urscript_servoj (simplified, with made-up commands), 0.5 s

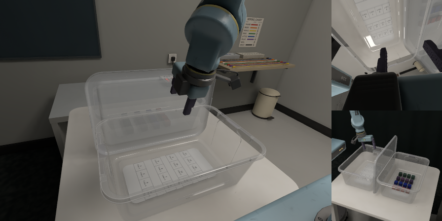R joints -25 23 -9 141 -24 2 -50, 416 96 240, 26 0 -96, 96 0 26, 72. Torso joints 595. Base. Camera 100 298 441, 79 -37 -49, -39 -92 6
servoj([-0.4419, 0.4005, -0.1629, 2.4615, -0.4136, 0.0336, -0.8753])
rq_move(0)
set_torso([0.595])
set_base([0.000, 0.000, 0.0000])

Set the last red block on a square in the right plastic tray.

halt
